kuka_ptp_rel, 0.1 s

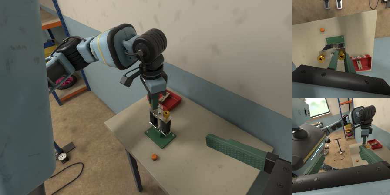R joints 87 33 -10 115 -55 88 -19, 389 -139 325, -20 94 -29, 98 21 0, 110. L joints 130 32 -82 96 -81 102 -128, 518 146 155, 0 0 -100, 23 97 0, 20. Torso joints 367. Base. Camera 303 -189 541, 37 65 -67, 84 -54 -7

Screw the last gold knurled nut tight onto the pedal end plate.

R: PTP_REL {A1 -0.05, A2 -0.01, A3 -0.03, A4 0.02, A5 -0.03, A6 -0.02, A7 -0.01}
L: PTP_REL {A1 -0.74, A2 0.03, A3 0.91, A4 -0.04, A5 -0.32, A6 0.42, A7 -10.94}
L: GRIP(0.0)
